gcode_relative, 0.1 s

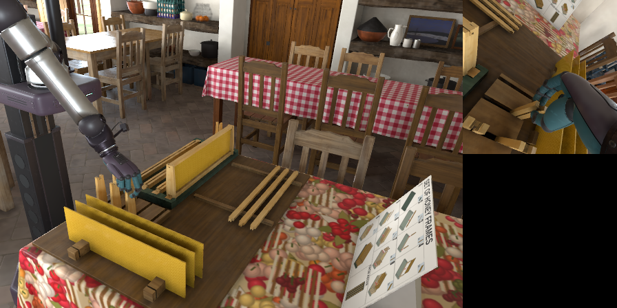R 523 -108 895, -1 0 -100, 100 1 -1, 16, tips 15 31 123, 23 63 125, 6 63 125, -10 40 66, -21 39 59. Base. Camera 1234 -802 1526, -41 79 -45, 88 48 5

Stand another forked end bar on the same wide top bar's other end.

G91 G1 X-0.3 Y0.0 Z-1.2 A0.0 B0.0 C0.0 S12.1
M100 (thumb) -0.5 0.1 1.5
M100 (middle) 0.0 -1.4 0.7
